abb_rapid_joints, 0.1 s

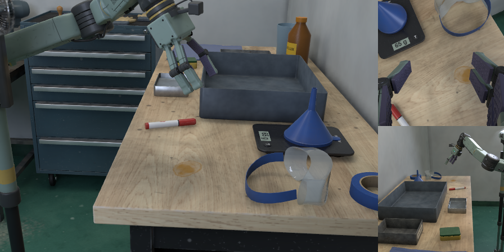R joints 64 106 70 85 100 87 -35, 24 -627 185, -15 -55 -82, -91 40 -10, 86. Torso joints 618. Camera -896 -634 439, 93 3 -37, 4 -100 3
MoveAbsJ [63.7,106.4,69.5,85.2,99.7,87.1,-35.0], vmax, fine, tool0;
g_MoveTo 86.1;
Set_torso [617.8];

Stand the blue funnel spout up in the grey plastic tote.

MoveAbsJ [61.8,104.8,71.0,83.1,105.4,80.7,-36.3], vmax, fine, tool0;
g_MoveTo 70.2;
